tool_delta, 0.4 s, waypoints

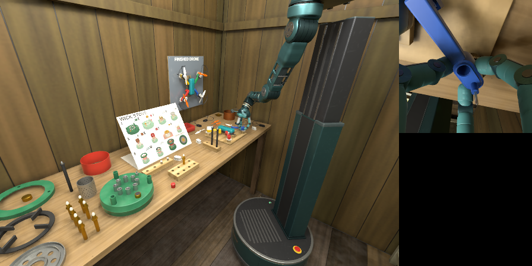R 334 511 1279, 0 100 0, 82 0 58, 26, tips 0 -21 151, 18 10 152, -20 11 152. Base. Camera 1352, 0 40 92, 100 -1 0

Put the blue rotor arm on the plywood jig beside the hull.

R501499503500500500503t500499500i501500500m499501500 B500500500
